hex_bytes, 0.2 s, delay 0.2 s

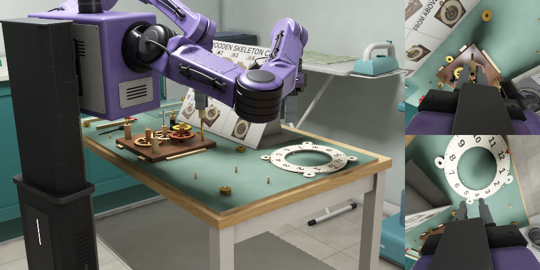R 215 370 1331, 0 100 0, 24 0 -97, 30. L -11 362 1452, 0 100 0, -27 0 -96, 19. Base. Camera 501, -1 30 95, 100 2 0

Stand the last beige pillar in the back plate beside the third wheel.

800800800800800800AEB8077FE845800800800FFF800800800
